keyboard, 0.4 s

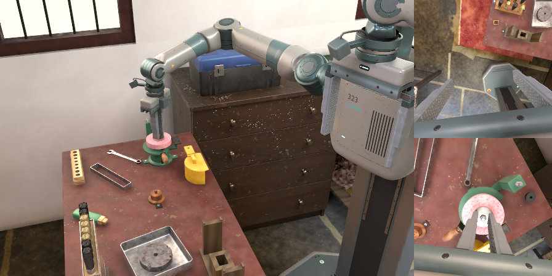R -192 852 1417, 0 100 0, 47 0 89, 21. L 269 426 672, 0 100 0, -61 0 79, 128. Base. Camera 972, -1 52 85, 100 1 0

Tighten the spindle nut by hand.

R> q11 x18
